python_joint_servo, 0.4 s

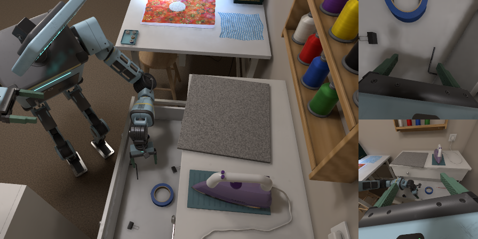R joints 119 54 -35 134 -90 63 21, 434 -111 617, 53 79 -31, 85 -51 15, 110. L joints 73 29 -51 92 -139 79 15, 574 162 65, 26 -15 -96, -49 -87 0, 100. Torso joints 259. Camera 1160 -105 1333, -44 37 -82, 64 77 0
right.servo_j([2.084, 0.945, -0.615, 2.335, -1.573, 1.105, 0.362])
right.gripper.move(0.110)
left.servo_j([1.276, 0.505, -0.897, 1.601, -2.423, 1.376, 0.269])
left.gripper.move(0.100)
torso.move(0.259)

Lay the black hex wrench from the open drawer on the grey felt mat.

left.servo_j([1.265, 0.496, -0.904, 1.588, -2.437, 1.357, 0.271])
